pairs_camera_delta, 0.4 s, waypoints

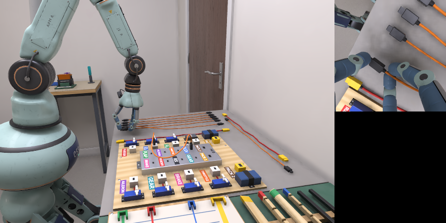R -155 63 903, -12 96 27, 97 6 25, 19, tips 0 -38 147, 5 3 147, -8 4 147. Base. Camera 367, -4 -95 -31

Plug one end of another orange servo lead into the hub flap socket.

position x=+3 y=-17 z=-4 rotation rx=-4.2 ry=-8.3 rz=+16.8 thumb thumb_x=+0 thumb_y=+0 thumb_z=-1 index index_x=+2 index_y=+1 index_z=-1 middle middle_x=+1 middle_y=+0 middle_z=-1 | base forward=+0 left=+0 turn_left=+0.0
